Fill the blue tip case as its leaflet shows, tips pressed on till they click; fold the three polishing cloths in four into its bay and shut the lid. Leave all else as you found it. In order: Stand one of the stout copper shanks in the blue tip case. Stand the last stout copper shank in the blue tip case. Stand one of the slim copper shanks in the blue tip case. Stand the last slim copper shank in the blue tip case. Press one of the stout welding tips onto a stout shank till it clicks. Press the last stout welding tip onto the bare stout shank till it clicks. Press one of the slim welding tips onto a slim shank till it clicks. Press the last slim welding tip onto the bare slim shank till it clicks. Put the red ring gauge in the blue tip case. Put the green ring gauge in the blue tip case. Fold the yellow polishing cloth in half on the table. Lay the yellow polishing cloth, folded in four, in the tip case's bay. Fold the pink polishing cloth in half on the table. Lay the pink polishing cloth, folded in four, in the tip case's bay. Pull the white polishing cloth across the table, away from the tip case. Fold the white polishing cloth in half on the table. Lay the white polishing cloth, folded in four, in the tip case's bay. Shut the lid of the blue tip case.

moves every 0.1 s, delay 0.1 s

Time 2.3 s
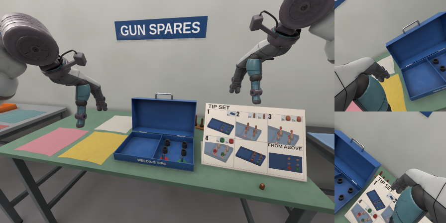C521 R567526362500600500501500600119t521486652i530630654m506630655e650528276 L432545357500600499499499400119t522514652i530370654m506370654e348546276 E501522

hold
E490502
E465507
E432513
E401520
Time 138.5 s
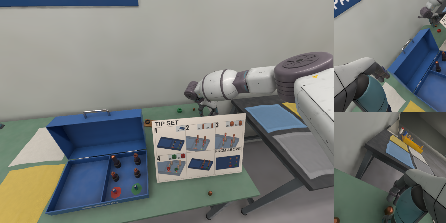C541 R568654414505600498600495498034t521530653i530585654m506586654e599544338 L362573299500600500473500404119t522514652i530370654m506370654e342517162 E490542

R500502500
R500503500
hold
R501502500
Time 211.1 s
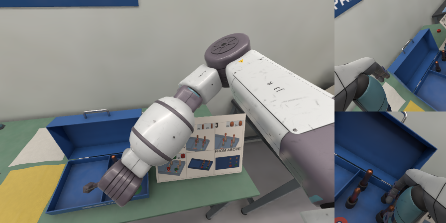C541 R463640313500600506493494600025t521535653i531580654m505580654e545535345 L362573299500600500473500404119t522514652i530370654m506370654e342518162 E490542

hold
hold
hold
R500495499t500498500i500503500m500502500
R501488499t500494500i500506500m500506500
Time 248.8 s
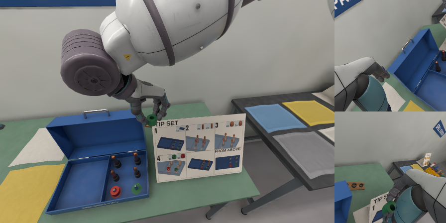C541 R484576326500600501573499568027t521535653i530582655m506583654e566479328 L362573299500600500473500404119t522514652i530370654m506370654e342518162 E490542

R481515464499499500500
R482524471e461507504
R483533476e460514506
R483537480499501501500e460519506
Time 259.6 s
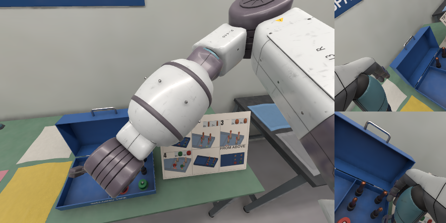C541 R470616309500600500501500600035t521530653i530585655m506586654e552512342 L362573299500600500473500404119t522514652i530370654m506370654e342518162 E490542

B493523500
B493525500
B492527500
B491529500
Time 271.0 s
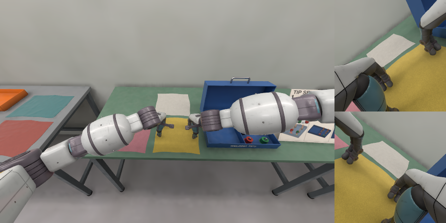C543 R538654369500600500491500600055t522520653i530596655m506596654e635543305 L490654370500600500485500401055t521480653i530404655m506405654e383608291 E500544

R500503500 L500504500
R500503499 L500503500
R500503500 L500503500
R500503500 L500503500
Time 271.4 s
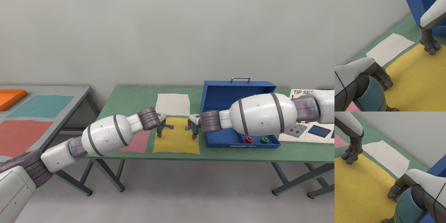C543 R538655369500600500491500600055t522520653i530596655m506596654e635544305 L490655370500600500485500401055t521480653i530404655m506405654e383609291 E500544

R500504500 L500504500
R500504500 L500503500
R500504499 L500503500
L500503500
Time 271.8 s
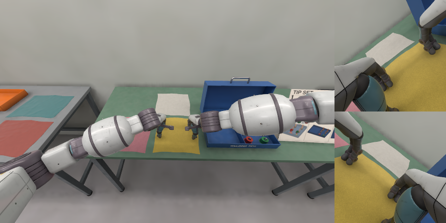C543 R538656369500600500491500600055t521520653i530596655m506596654e635545305 L490657370500600500485500401055t521480653i530404655m506405654e383609291 E500544

L500503501
L500504501
R500503500
Lm500499500
hold
Lt501499501
hold
Rt500506500i500496500m500497500 Lt501497500i500504500m500503500
Rt500507500i500495500m500495500 L500504500t500495500i500505500m500505500
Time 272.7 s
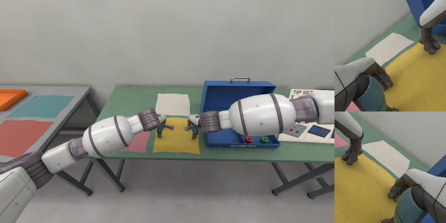C543 R538656369500600500491500600055t521520653i530596655m506596654e635545306 L490657370500600500485500401055t521480653i530405655m506404654e383609291 E500544

R500504500i500495500 L500503500i500505500
Rt500506500i500495500m500495500 Lt500495500i500505500m500505500
Rt501506500i500495500m500495500 Lt501495500i500505500m500505500
R501503501i500495500 Lt501494500i500506500m500505500
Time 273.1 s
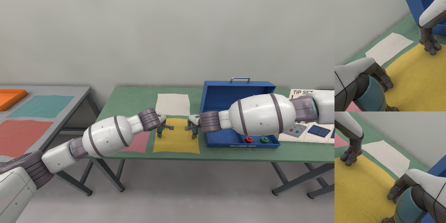C543 R537656369500600500491500600045t521524654i530590655m506590654e634545306 L490657370500600499485499401047t521478654i530411655m506410654e383609291 E500544

Rt501506499i500494500m500495500 Li500506500m500505500
Rt500506499i500494500m500495500 Lt501494500i500506500m500505500
Rt500506500i500494500 Lt500493499i500506500m500505500
R501504499i500494500m500495500 Lt500493499i500506500m500505500
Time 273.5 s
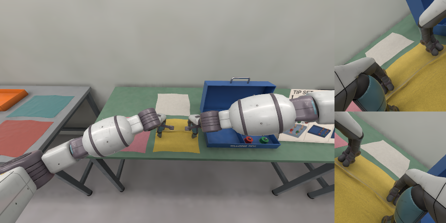C543 R537656369500600500491500600035t521529653i530584655m506584654e634545306 L490657370500600499485499401038t521475654i530417655m506416654e383609291 E500544

Rt500504500i500494499m500495500 Lt500493500i500506500m500505500
Rt500505500i500494500 Lt500495500i500506500m500505500
Rt500505500i500494500m500495500 Lt500495500i500506500m500505500
Rt500505500m500495500 L499504501t500494500i500506500m500505500
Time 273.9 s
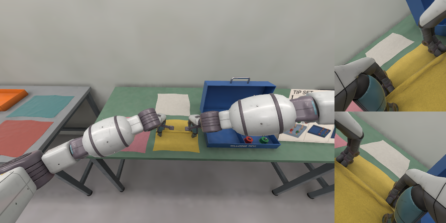C543 R538656369500600500491500600024t521533653i530577654m506579654e635545306 L490657370500600500485500401025t521468653i530424655m506422654e383609291 E500544

R500504501t500506500i500494500m500495500 Lt500494500i500506500m500505500
Rt500507500i500494500m500495500 Lt500493500i500506500m500505500
Rt500507499i500494499m500495500 Lt500492499i500507499m500505500
R501504501t500508499i500494499m500495500 L500504502t500492499i500507499m500505500
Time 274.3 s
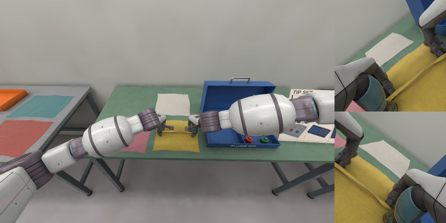C543 R537656369500600500491500600013t521538654i530569655m506572654e634545306 L490657370500600499485499401013t521464654i530432655m506429655e383609291 E500544

Rt500508499i500494500m500495500 L500503502t500492499i500506499m500505500
R501503501m500495500 Lt500493500m500505500
Rt500506500i500495500m500495500 Lt500494500m500505500
Rt500506500m500495500 L499504501t500493500m500505500
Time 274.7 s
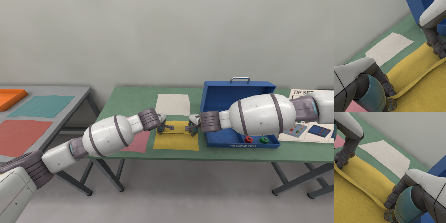C543 R537656369500600500491500600000t521544653i530564655m506566655e635544306 L490657370500600499485499401001t521458654i530438654m506435655e383609291 E500544

R501504501t500507500m500495500 L499504501t501491499
Rt500508499m500497500 Lt500490499
Rt501513496i500493497m500497498 Lt500494498i500501500
Rt502522493i499487495m501494497 Lt501485495i500508497m500505497
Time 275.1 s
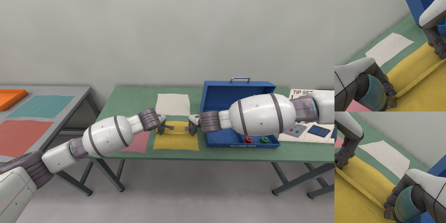C543 R537656369500600500491500600000t521545655i530563655m506561655e635545306 L490656370500600499485499401000t521456655i530437655m506438655e383609291 E500544

R501504501t503529489i499482493m501492496 L500503502t502476492i499515494m500507496
Lt503471489i499518492m501509495
L499503501m501508496
L499504501i497517493
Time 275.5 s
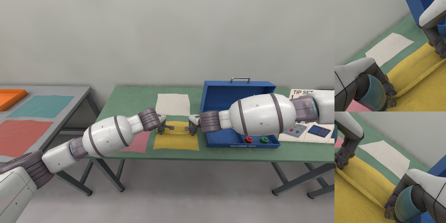C543 R537656369500600500491500600000t519547654i526562654m506560654e635545306 L490657370500600499485499401000t521453654i532438655m505439654e384609291 E500544

Li493513494
L500503501
Li495514494
hold
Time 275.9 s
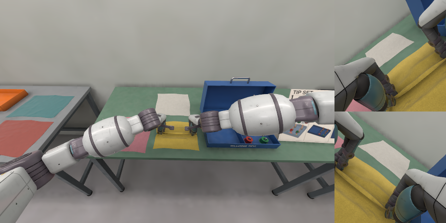C543 R537656369499600500491500600000t519547654i526562654m506560654e635545306 L490657370500600500485500401000t520452654i532439654m505439654e384609291 E500544

L499504501i497516493
hold
hold
R501505500 L498504501
hold
R502504500
hold
hold
hold
L498503501
hold
hold
L499504501
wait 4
R501505501
hold
hold
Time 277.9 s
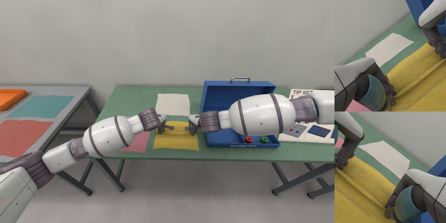C543 R537656369499600500491500600000t519547654i526562654m506560654e635545306 L490657370500600500485500401000t519452654i530438655m505439654e384610291 E500544

R502503500 L498502501
R502501500 L498499501
R502496501 L498494501
R502490501 L499489501501499500500
R502485501500499499500 L499485501
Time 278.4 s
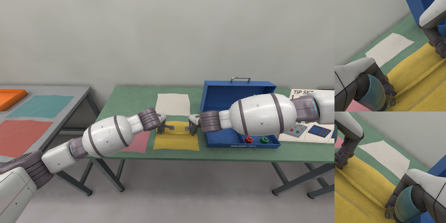C543 R537655369499600500491500600000t519547654i526562654m506560654e635544305 L490656370500600499485500401000t519452654i530438655m505439655e383609290 E500544

R502484501 L499484502
R501484502 L498483503
R501484503 L498484503
R502484504 L498484504
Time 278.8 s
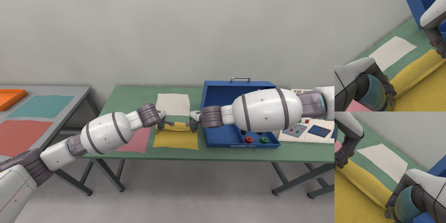C543 R537648370500600500490500599000t519547654i526562654m506560654e636540304 L490649371500600501486501401000t519452654i530438655m505439655e383608292 E500544

R502483505e500486500 L499483505e500490508
R502484505 L499483505
R501483506 L498483506
R501485505 L499483506
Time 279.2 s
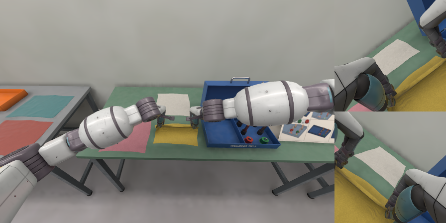C543 R537641372500600501490499599000t519547654i526562654m506560654e636535304 L490642373500600501486501401000t519452654i530438655m505439655e383604295 E500544

R502484506 L499483507
R502485507 L499485506
R502484508 L499484507
R501484508 L498484508
